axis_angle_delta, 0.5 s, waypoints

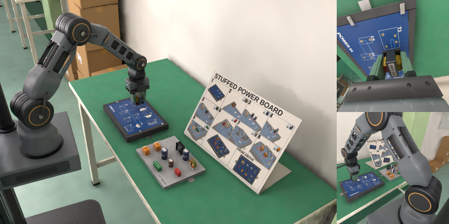R 499 175 880, 1 0 -100, 99 13 1, 38. Base. Camera 132 -1048 1703, 32 75 -58, 92 -38 1

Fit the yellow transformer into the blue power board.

position: -0.6 3.4 -0.8; rotation: 0.98 0.20 -0.02 0.3; gripper: 0.1
base: 0.0 0.0 0.0
